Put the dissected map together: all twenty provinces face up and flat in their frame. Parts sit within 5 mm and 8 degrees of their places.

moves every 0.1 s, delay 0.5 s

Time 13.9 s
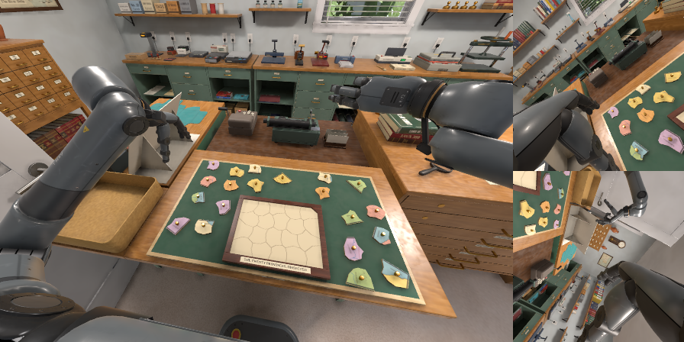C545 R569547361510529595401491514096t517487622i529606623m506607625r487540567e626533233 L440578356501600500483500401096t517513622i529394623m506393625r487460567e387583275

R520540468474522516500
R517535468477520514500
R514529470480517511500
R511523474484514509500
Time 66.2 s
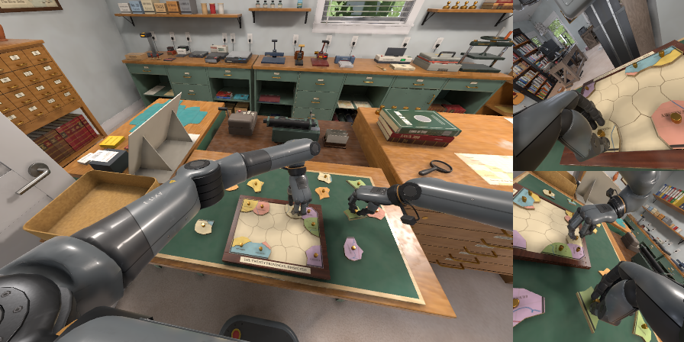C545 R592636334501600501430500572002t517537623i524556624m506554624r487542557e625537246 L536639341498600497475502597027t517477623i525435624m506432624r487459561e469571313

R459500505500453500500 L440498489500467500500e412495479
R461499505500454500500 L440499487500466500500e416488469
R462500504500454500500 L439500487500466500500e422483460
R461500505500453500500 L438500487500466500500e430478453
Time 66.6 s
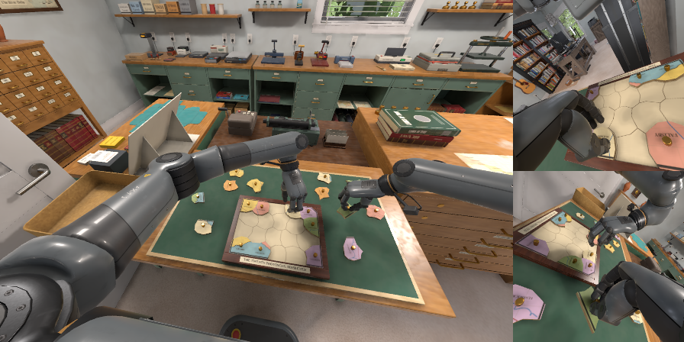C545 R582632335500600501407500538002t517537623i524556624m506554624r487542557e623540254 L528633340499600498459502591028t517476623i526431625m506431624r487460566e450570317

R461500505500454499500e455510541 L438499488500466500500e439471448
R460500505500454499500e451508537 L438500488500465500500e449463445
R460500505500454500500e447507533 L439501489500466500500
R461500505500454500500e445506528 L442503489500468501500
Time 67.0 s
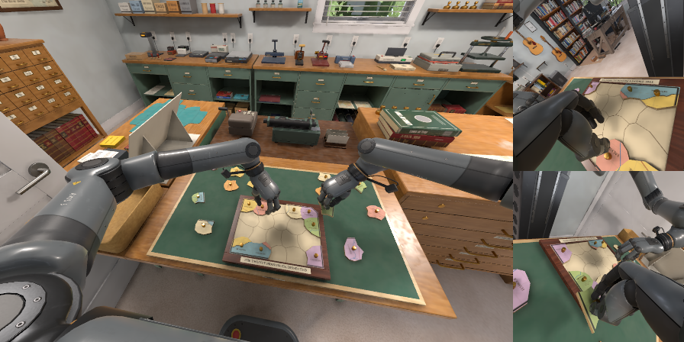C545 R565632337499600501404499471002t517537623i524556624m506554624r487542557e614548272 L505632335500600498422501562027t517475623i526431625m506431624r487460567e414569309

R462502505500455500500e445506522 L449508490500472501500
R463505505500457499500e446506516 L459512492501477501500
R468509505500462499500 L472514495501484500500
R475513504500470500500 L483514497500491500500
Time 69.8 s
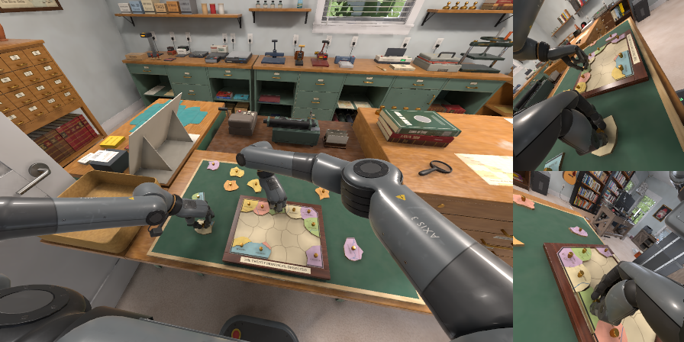C545 R521643344503600498540497408002t517537623i524556624m506554624r486543556e553563301 L453645326501600499407500464005t517466624i524445625m506443624r487460567e378545269

Lt501492498m500504499r500500497
Lr500500497
Lr500500497
Lr500500497
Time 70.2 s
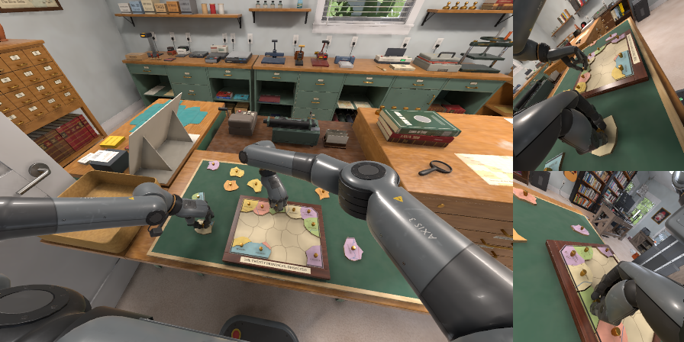C545 R521643346500600496540496408002t517537623i524556624m506554624r486543556e553564301 L452645326501600499407500464004t517465624i524446625m506444624r487460566e378545269

Rt501507498i500496498m500496498 L500498500
Rt500502500i500498500m500499500 L500491500t502491497r500499497
R500501500t500499500i500501500m500501500 L500481500i500505499m500504498
Rt500499500i500501500m500501500 L503474500500502501500
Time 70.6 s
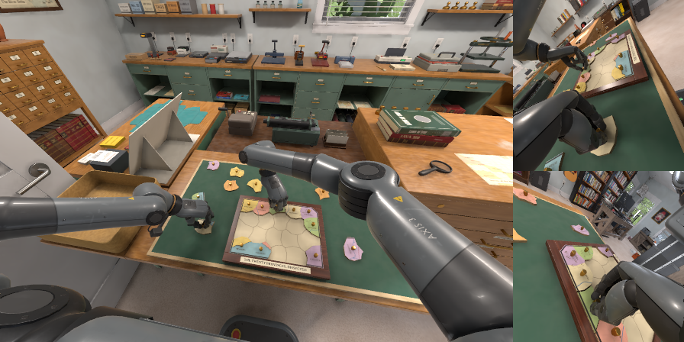C545 R521643345500600496540496408002t517537623i524556624m506554624r486543556e552564301 L452645326501600499407500464003t517465623i524446624m506445624r487460562e378545269

Rt500498500i500502500m500502500 L506472500500506501500r500499499
Rt500498500i500502500m500503500 L512477497499513500500t501491497i500506498
R500499500t500494500i501506500m500508500r500499502 L519484495499521500500t501490497r500499499
R500493500t500489500i501510500m500514500r500499505 L528490492499530500500r500499499
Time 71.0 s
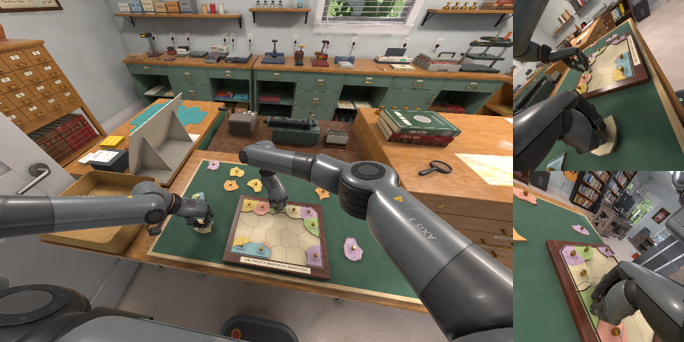C545 R521643345500600496540496408003t517536623i524556624m506555624r486543556e553564301 L452643326501600499407500464002t517464623i524446624m506444624r487459559e378544268

R501486501t500491500m500510500r500499505 L534495490500537500500m500505498
R505481501500503500500t500496500m500505500r500499505e510486503 L539498489500542500500t501489497
R510480500500507500500r500499505 L541499489500544500500
R519483499500515500500r500499504 L541500488500545500500
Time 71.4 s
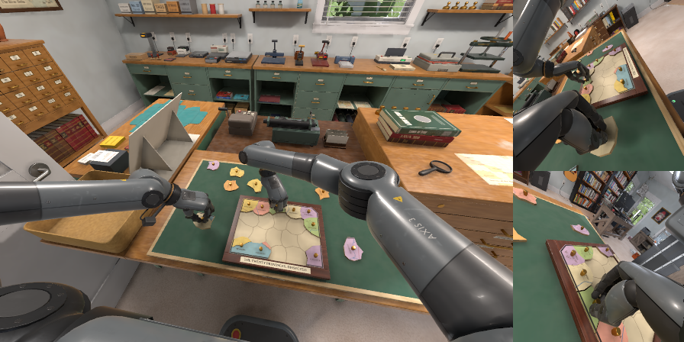C545 R521643345500600496540496408008t517534623i525559624m506558624r486543556e552564301 L456633325500600499403500478002t517464623i524447625m506445624r487458557e378539267

R528488498500524501500r500499503 L542500487500545500500e539530548
R540493498500533501500 L542500487500545501500
R549496497500540501500e556493488 L542500487500545501500
R554498497500545501500r500500501e560493481 L541500486500545501500
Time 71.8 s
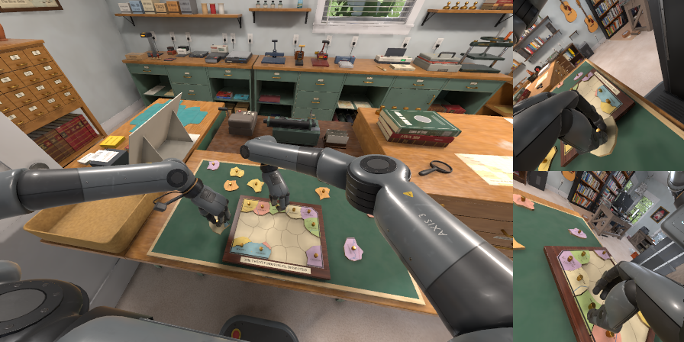C545 R523637346500600496537497407027t517525623i525568624m506569624r487541562e556561302 L470630320500600500406500533002t517464623i524447625m506445624r486457556e382549279

R555499497500546500500e558493475 L541499487500545500500
R555499496500547500500e557493468 L541499487500545500500
R554500496500546500500e552491464 L540500486500545500500
R554500497500546500500e547492461 L541500486500545500500i499507497
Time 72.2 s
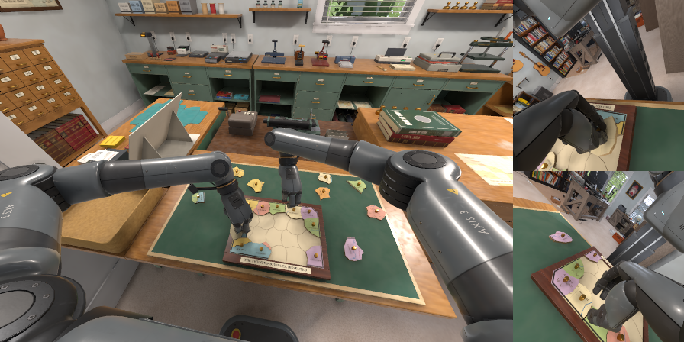C545 R536633345498600498499498400027t517525623i525568624m506569624r487540566e571557300 L488630315500600501447499585002t517464623i524447625m506445624r486457556e397563298

R554500497500546500500e541490459 L541499486500545500500e571485513
R554499496500546500500e536489458 L540501487501544500500e570472508
R554499497500546500500e531488457 L538503488501542499500e566466501
R554499497500546500500e525487458 L532508488500536499500e558472494
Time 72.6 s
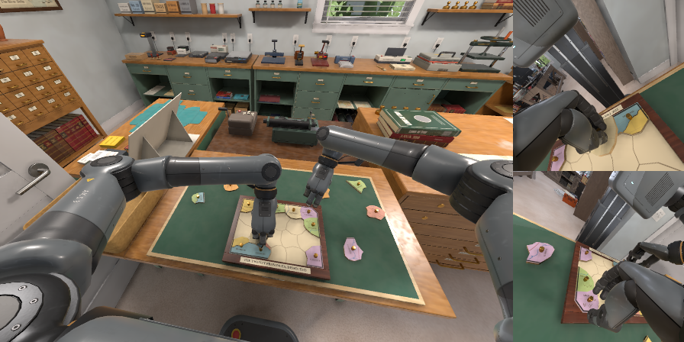C545 R559633343498600500435499424027t517525623i525568624m506569624r487540567e596554290 L504631309500600500512500599002t517464623i524447625m506445624r486457556e423569313

R553500497500546500500e520487460 L525513491500529500500e545485490
R552502497500545500500e516487463 L517515495500520499500e530499491
R550504498500543500500e511488468 L510515497500512499500
R544508498499538500500 L504511499
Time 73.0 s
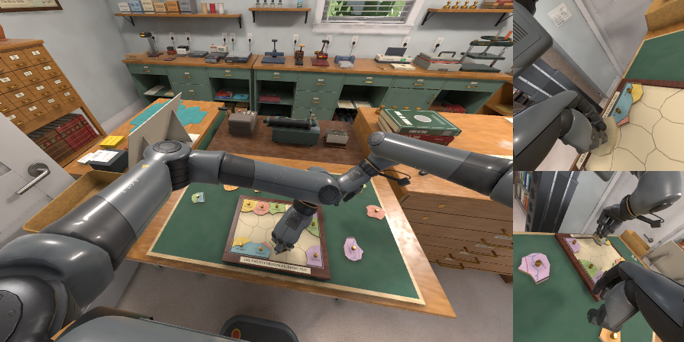C545 R582632342499600501402499482027t517525623i525568624m506569624r487540567e614549272 L521631304500600501570500571002t517464623i524447625m506445624r486457556e453564318

R535512499499531500500 L501506499
R524515499500521499500 L500502500
R515515500501513499500
R506511500 L499500500500501500500
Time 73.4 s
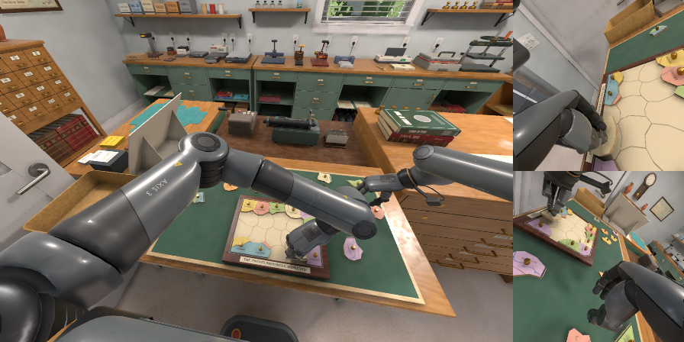C545 R605633341500600501412499548027t517525623i525568624m506569624r487540567e622544256 L531636301500600500592500540002t517464623i524447625m506445624r486457556e473557315

R501506500
R499502500500500500500
hold
hold
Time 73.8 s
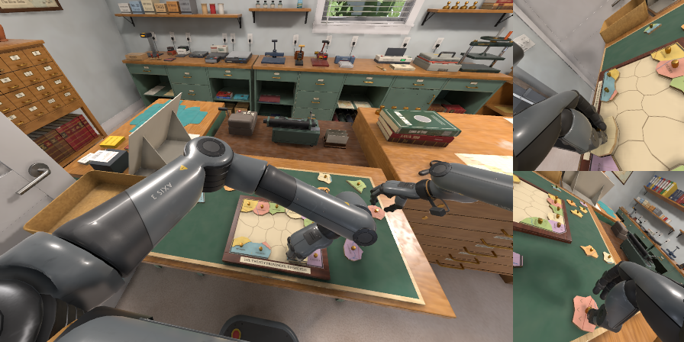C545 R619638340501600500439500579027t517525623i525568624m506569624r487540567e625542249 L532639300501600500593499537002t517464623i524447625m506445624r486457556e475559314

R499503500t500504500i500496500m500495500 L499502501
R499508501499500499500 L498504501500500501500
R499512501i500496500m500495500 L498506501
R500512500t500503500i500496500m500495500 L500506499
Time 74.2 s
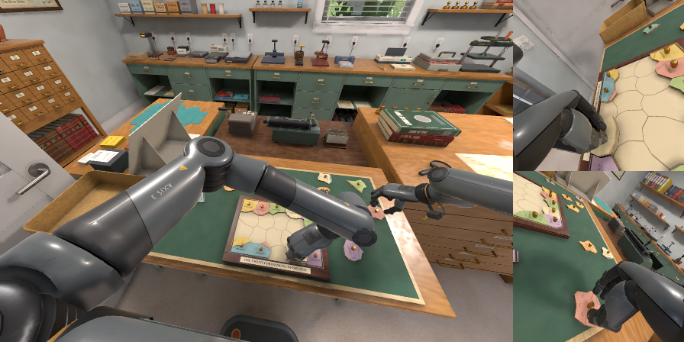C545 R620641340500600500441500581027t517525623i525568624m506569624r487540567e625543249 L532639300501600500593499537002t517464623i524447625m506445624r486457556e475559314

R500509500t500503500i500496500m500495500 L502504497
R500505500t500503500i500496500m500495500 L503502496
Rt500503500i500496500m500495500 L503501497
Rt500503500i500496500m500495500 L502501498
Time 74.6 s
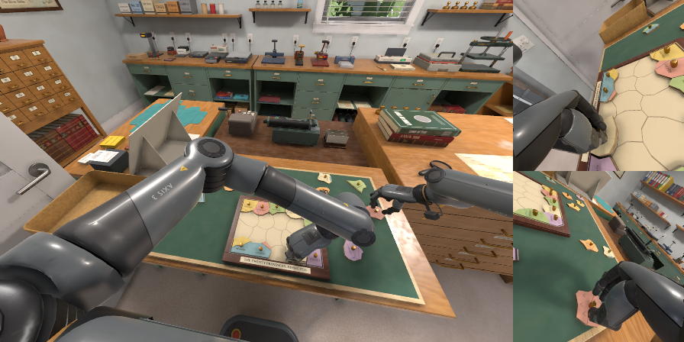C545 R620643340501600500441501581020t517528623i525565624m506565624r487540567e625544250 L531640301500600500593500537002t517464623i524447625m506445624r486457556e476559314

Rt500503500i500495500m500495500 L501502498
Rt500504500i500495500m500495500 L501502499
Rt500499500i500495500
Rt500503499i500499499m500499499 L501501499
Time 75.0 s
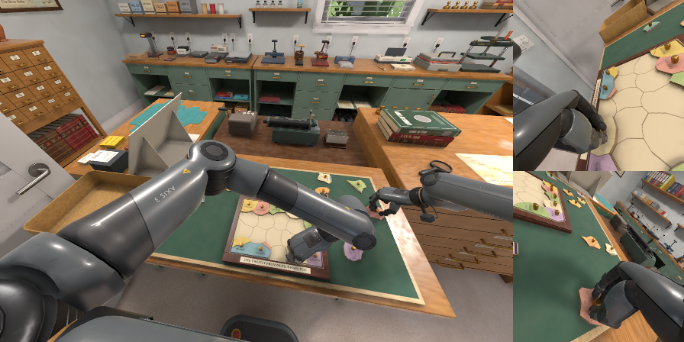C545 R620646340501600499441501581011t517532623i525560624m506559625r487540567e624546251 L532642300500600500593500537002t517464623i524447625m506445624r486457556e477561313

Rt501508498i500498499m500498498r500500498
Rt501513496i500497498m500496497r500500497
Ri500495498
Ri499493498m500495498r500500497
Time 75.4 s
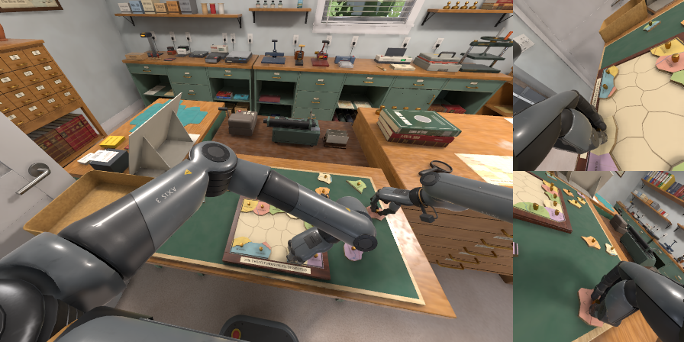C545 R620646340501600499441501581005t517534624i524556625m506554625r487540567e625546251 L533642299500600500593500537001t517464623i524447625m506444624r486457556e477561312

R500498500r500500497 Lt502492498i500505498m500504498
R500490500r500500497 Lt500497499i500502499m500501499
R500481500r500500497 L500500500t500501500i500499500m500499500
R498474499501497500500e501486493 Li500499500m500499500
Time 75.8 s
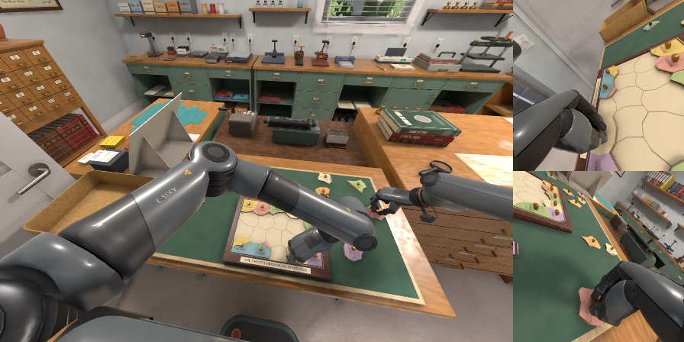C545 R620646340501600499441501581002t517536623i524556625m506553624r487540565e625546251 L533642299500600500593500537001t517464623i524447625m506444624r486457556e477561312

R495472498500494500500r500501497 Lt500502500i500498500m500498500
R489475498500487500500 Lt500502500i500498500m500498500
R483483497500479500500 L500499500t500506500i501493500m500494500r500501502
R475490495500470500500i499493497r500501498 L500493499t500510500i501487499m500489500r500501505
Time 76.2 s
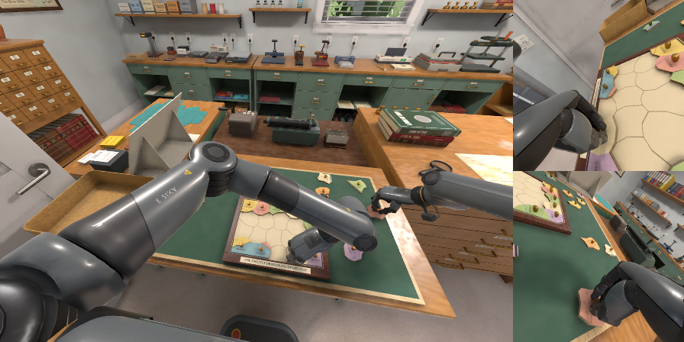C545 R620644340502600499441501581002t517536623i524556625m506552624r487540561e625546251 L533642299500600500593500537003t517464624i524446625m506444624r486457556e477561312

R468495494499463500500e495506518 L500486499t500508500i501487500m500491500r500501505
R464498494499458500500e492507525 L496481502500497500500t500504500i501493500r500501506
R462499494500455500500e490508527 L491479506500493500500r500501505
R461500493500454500500 L480482513500485500500r500501504
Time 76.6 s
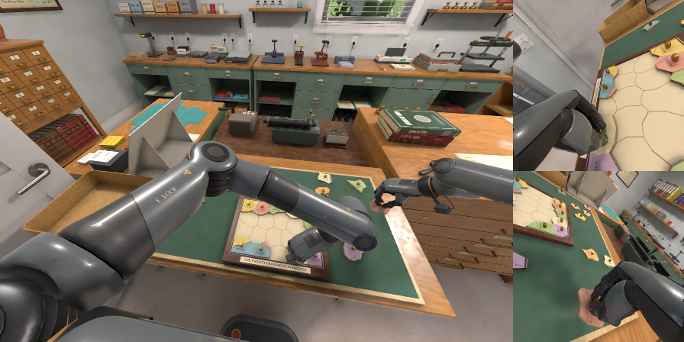C545 R617633339502600500430501572002t517536623i524556625m506552624r487541558e625541248 L533642300500600500593500537008t517467624i524443625m506441625r486457556e477561313

R462500493500454500500 L469487519500476500500e461490513
R462500493500455499500 L458493527499467500500r500500501e445490513
R462500493500456499500 L449496532499460500500r500500501
R462500493499455499500e479504530 L443498536499455500500
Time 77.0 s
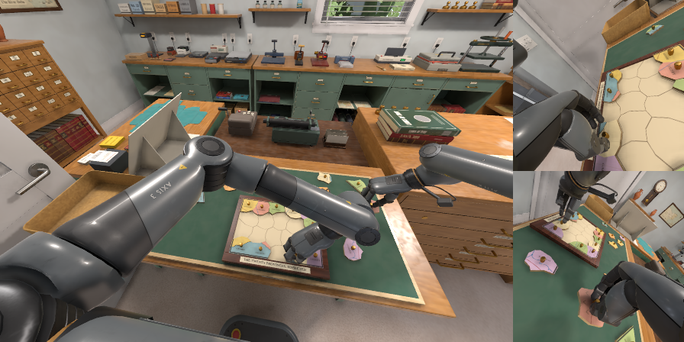C545 R603631337501600501403501524002t517536623i524556625m506552624r486542556e623543255 L531636300500600500592500539027t517475624i526431625m506431625r487459563e475559314

R462499493499455499500 L441500537500454500500
R462500492500455499500 L440501537500454500500
R463500492500455500500 L440500536499453500500e435491481
R463500492500455500500 L440499537500453501500e441489477
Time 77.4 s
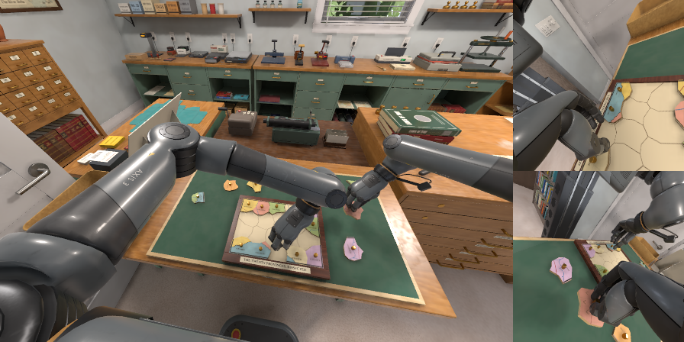C545 R587631334500600502409501458002t517536623i524556625m506552624r486542556e618547266 L517631309500600500570500572027t517475624i526431625m506431625r487460566e459554319

R463500493500456500500 L440500537500453501500e448489472
R463500492500456499500e474498522 L440500536500453500500
R463500493500455499500e472498520 L441500536500454500500
R463502493500456500500e473500518 L442502536500455500500
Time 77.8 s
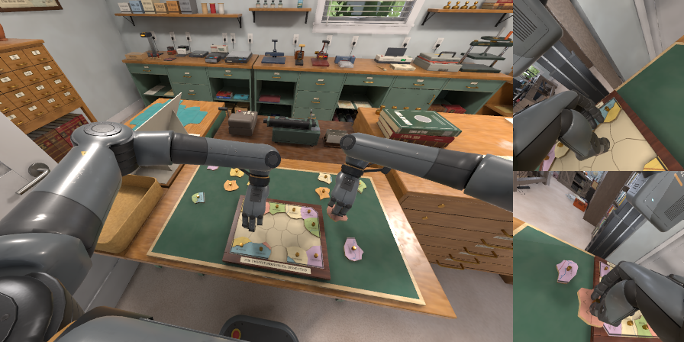C545 R571631331500600502456501410002t517536623i524556625m506552624r486542556e610549278 L493631325500600500508500600027t517475624i526431625m506431625r487460567e428552317

R466505493500459500500 L444505534501456500500
R471509494500464500500 L452509530501462500500
R476513495500471499500 L461512524500469500500
R484516497500480500500 L473515517500479500500
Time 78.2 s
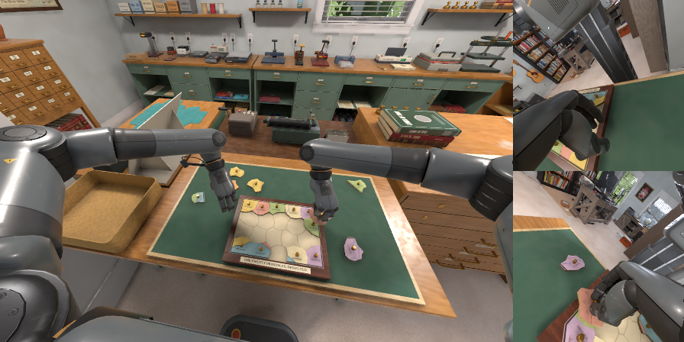C545 R555631328499600501522501402002t517536623i524556625m506552624r486542556e599549288 L468631341500600499441501581027t517475624i526431625m506431625r487460567e405547306

R491516498500488500500 L484515511501487501500
R496512499500495500500 L494511505501494501500e501501502
R499507499 L499506501
hold
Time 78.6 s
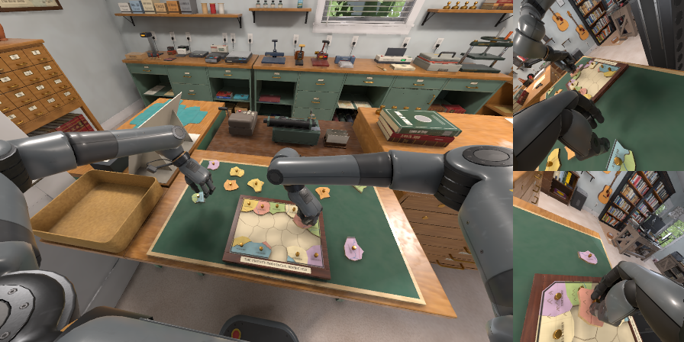C545 R541633326499600499571500430002t517536623i524556625m506552624r486542556e588550295 L446633355501600499406501533027t517475624i526431625m506431625r487460567e394546296

L500501499500500500500
hold
hold
R499502500500498499500 L501503500t500497500i500502500m500503500
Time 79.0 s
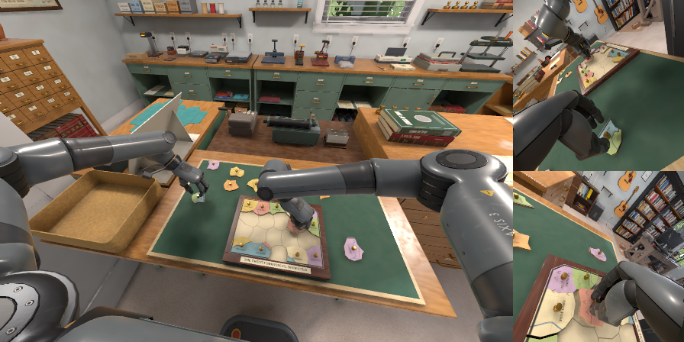C545 R537640325500600499582500442002t517536623i524556625m506552624r486542556e583554297 L440639359500600499401500516027t517475624i526431625m506431625r487460567e392548294

R498504500500497497500 L501508500t500495500i500505500m500505500
R498505500 L500511500t500495500m500505500
R500505501 L499511500t500495500i500505500m500505500
R502504501 L500508500t500496500i500505500m500505500
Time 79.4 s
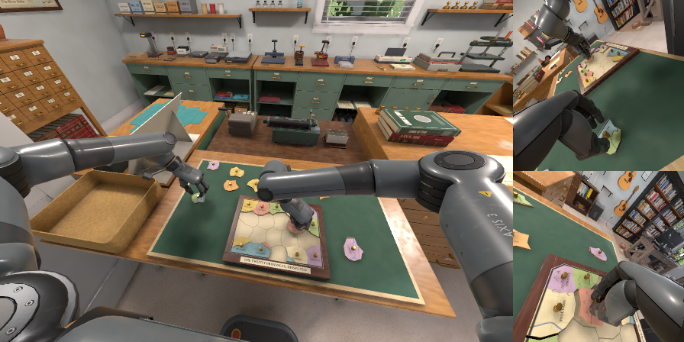C545 R537640325499600499581500442002t517536623i524556625m506552624r486542556e583554297 L440640359500600500401500516027t517475624i526431625m506431625r487460567e392548295

R504502502 L501504500t500496500i500505500m500505500
R504501502 Lt500496500i500505500m500505500
R503501502 L500500499t500495500i500505500m500505500
R501502501 Lt500495500i500505500m500505500
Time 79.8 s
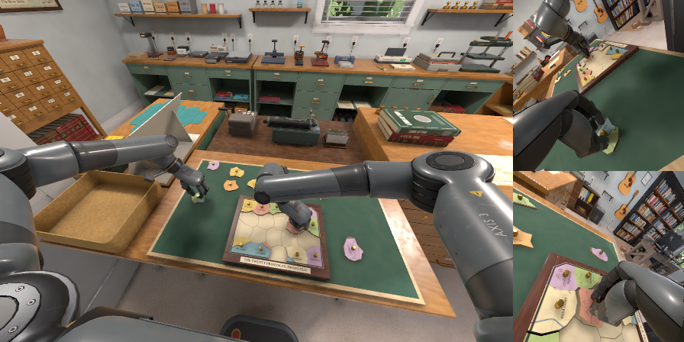C545 R537642325502600499583498444002t517536623i524556625m506552624r486542556e581555298 L440643359500600499401500516018t517470624i525436625m506436625r487460567e393550295

R501502501i499493497m500497499r500501500 Lt500500499i500501500m500505500
Lt501497499i500502499m500501499
Lt501492497i500504498m500502498r500500498
Lt501487496i500505498m500503497r500500497
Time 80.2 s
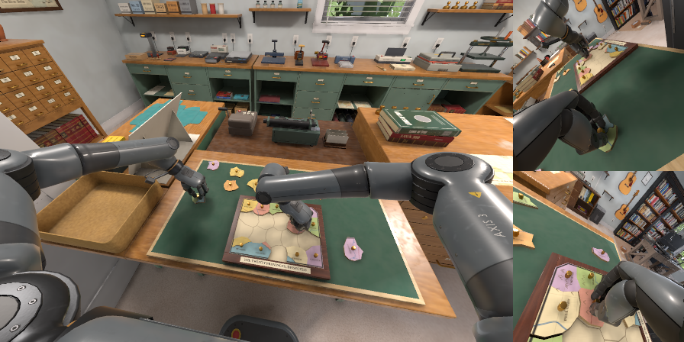C545 R538643326502600499583498444002t517536623i524556625m506552624r486542556e581556297 L440645359500600500401500516007t517465624i525441625m506442625r487460567e393551296

Lt501491497m500503498
Lt501492498r500500497
Lr500500497
R501501500t501508498i500495498m500498499 Lt501492498r500500497
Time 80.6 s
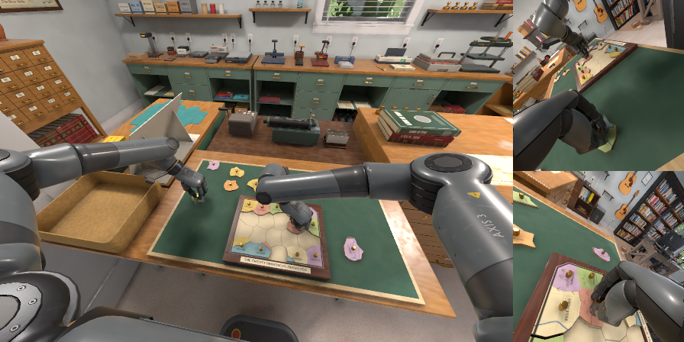C545 R538643326502600499583498444002t517535623i524555624m506552624r486543556e581556298 L440645359500600500401500516004t517465624i524443625m506445625r487460567e393551296

Rt500503500i500498500m500499500 L500497500m500504499r500500497
R500500500t500499500i500501500m500501500 L500494500t501491497r500500497
Rt500499500i500501500m500502500 L500491501i500505498m500504498
Rt500498500i500502500m500502500 L501491501r500499498
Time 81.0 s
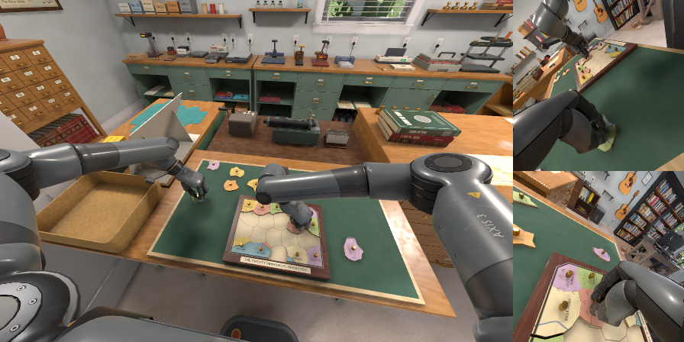C545 R538643326502600499583498444002t517536623i524555624m506552624r486543556e581556298 L440645359500600500401500516002t517463623i524443624m506445624r487460563e393551296

Rt500498500i500502500m500503500 L501490500
Rt500494500i501507500m500508500r500499502 L501489499500501500500t501491497i500506498r500499499
R500494500t500490500i501511500m500516500r500499505 L502487498500502500500r500499499
R501488500t500492500m500513500r500499505 L504486497500503500500t501490497m500505498r500499499
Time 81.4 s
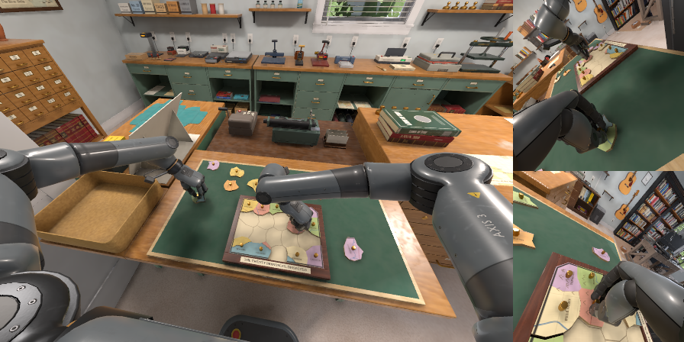C545 R538643326502600499583498444004t517534623i524556625m506553624r486543556e581556298 L440643359500600500401500516002t517463623i524443625m506445625r487460559e393551295

R503483499500503500500t500497500m500507500r500499505 L507485495500505500500
R505482498500507500500m500501500r500499505e507489498 L512485492500508499500r500499499
R508485496500514500500r500499504e509489497 L518487488501513499500
R513490494500521500500r500499503 L525490483501518500500e504495504
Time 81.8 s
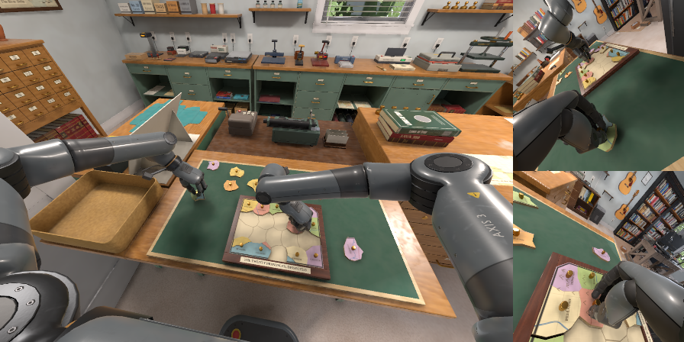C545 R538643326502600499583498444014t516530623i525561624m506559624r486542557e581556297 L440639359500600500401500517002t517463623i524443624m506445624r487459557e392549294

R518494492500530500500 L536493475501526500500e509496510
R522497490500537501500 L546495468501533499500e514499516
R525499489500541501500 L554498463501539499500e519504520
R526499488500543501500 L559499460501542498500e525507524
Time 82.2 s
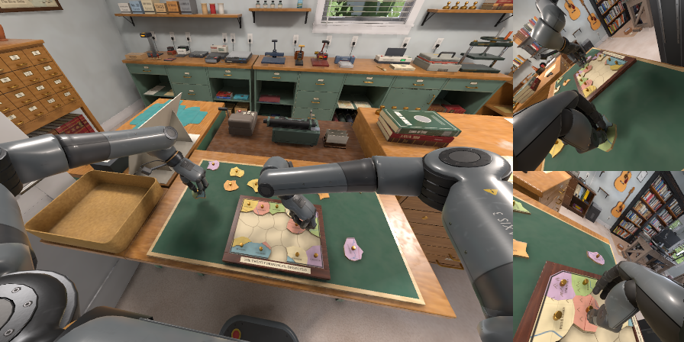C545 R539636325502600499579498438028t516525623i525568625m506569624r487541564e583553297 L444633356501600500404501526002t517463623i524443624m506445624r486457556e391546293

R525500488500543501500 L560500458501544498500e532508527
R525500488500543501500 L560499458501544498500e540510531
R525500488500542500500 L559499459500543498500e546512529
R525499488500542500500 L559500459500543498500e554510528
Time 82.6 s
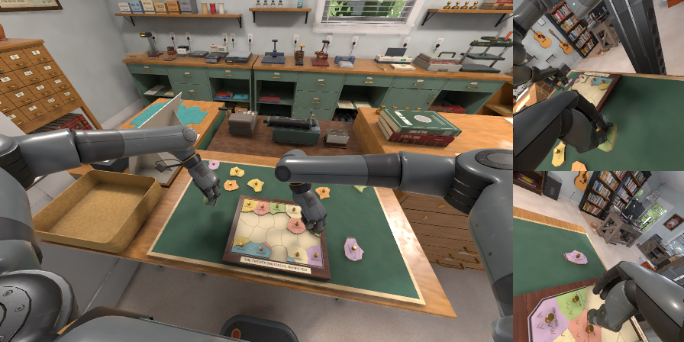C545 R547634321501600499542499409027t517525623i525568625m506569624r487540566e592551293 L460630344502600502423501563002t517463623i524443624m506445624r486457556e395545297

R525500488500543501500 L558502459500543498500e560512524
R525500489500543501500 L556504461499541497500e564514518
R525500488500543500500 L549509466499535498500e560514511
R525500487500542500500 L539514472499528499500e553513505
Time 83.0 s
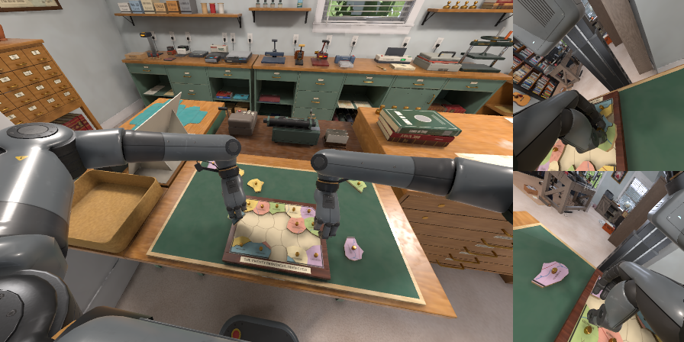C545 R558633316500600499479499402027t517525623i525568625m506569624r487540566e606549281 L485630326506600501477500597002t517463623i524443624m506445624r486457556e408548308

R524501488500542500500 L526516481500519499500e539510501
R523503489500540500500 L515515489500511499500e523508499
R519506491501535500500 L506511495500505499500e511506499
R515510492501528500500 L501506499e502506499
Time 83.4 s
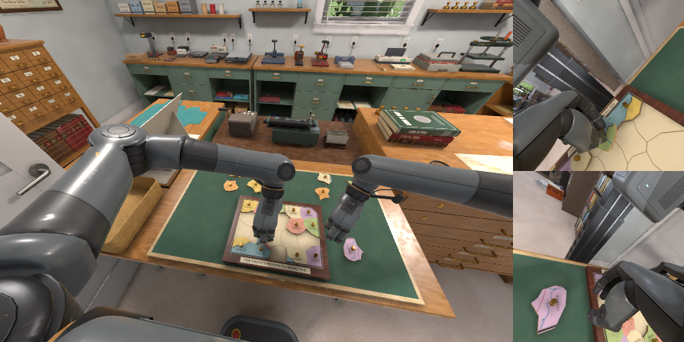C545 R568634312500600499425499434027t517525623i525568625m506569624r487540566e618546265 L509632309509600495538501592002t517462623i524443624m506445624r486457556e433554318

R511512495500519500500 Le499501500
R507512497500512500500
R503509499500506500500 L500500500
R501505499 L500500500
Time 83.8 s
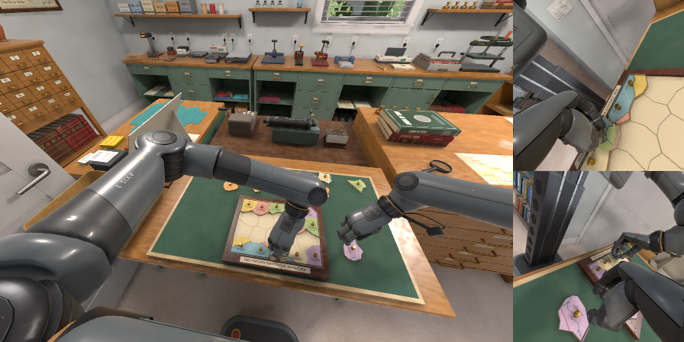C545 R578635307500600500401500489027t517525623i525568625m506569624r487540566e625539245 L519638302507599493560501580002t517462623i524443624m506445624r486457556e451558319

hold
hold
hold
hold
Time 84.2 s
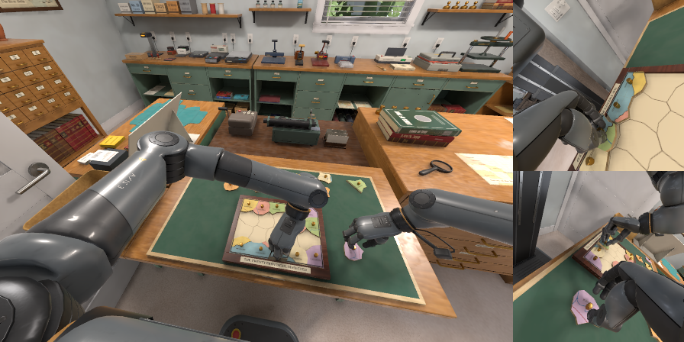C545 R583639304500600500401500515027t517525623i525568625m506569624r487540566e626538237 L519638302508599493560501580002t517462623i524443624m506445624r486457556e452559319

R500504500t500503500i500498500m500497500 L500501501499502500500
R499509500t500505500i500495500m500495500 L499503501499503501500
R499512500500500501500 L499504500499502501500
R499511500t500504500i500495500m500495500 L499505500
R500507500t500504500i500495500m500495500 L497504500
R500504500t500504500i500495500m500495500 L496502500
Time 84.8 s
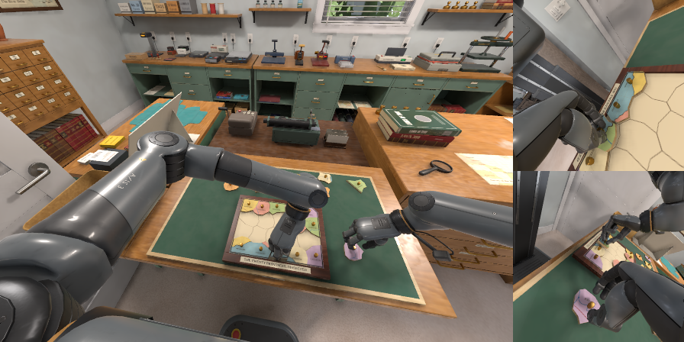C545 R583640304500600500401500516027t517525623i525568625m506569624r487540566e627538237 L519638302508599493560501580002t517462623i524443624m506445624r486457556e452559319

Rt500504500i500495500m500495500 L497501499502500502500
Rt500504500i500495500m500495500 L500502498504500504500
Rt500504500i500495500m500495500 L502502496504501505500
Rt500504500i499494500m500495500 L502502495504501505500
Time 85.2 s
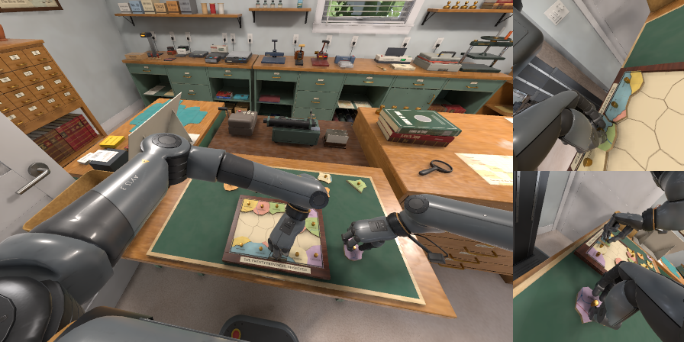C545 R582644304499600500401499516017t517530623i525563625m506564624r487540566e627540239 L518640302507599491563502578002t517462623i524443624m506445624r486457556e453560319

Rt500502499i500498499m500499499 L502502496503501503500
Rt501507498i500497498m500498498r500500499 L501502497
Rt502512496i500496497m500496497r500500497
Ri500495498
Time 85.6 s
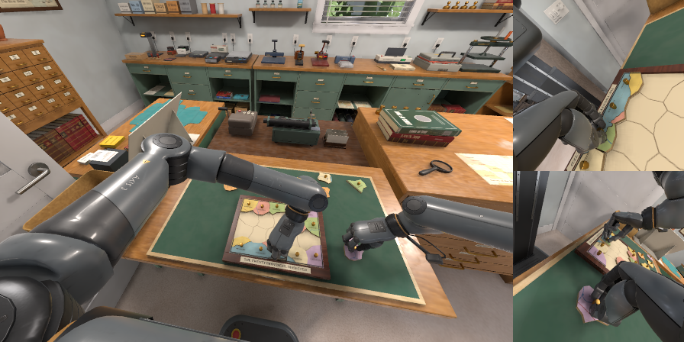C545 R583645304500600500401500516007t517534624i524557625m506557625r487540566e627541240 L518641302504600494563502578002t517463623i524444624m506445624r486457556e454560319

Rt501511496i499494498m500494498r500500497
Rr500500497
Rt501510497 Lt501492498i500504499m500504499
R500497500r500500497 L500501499t500497499i500501499m500501499
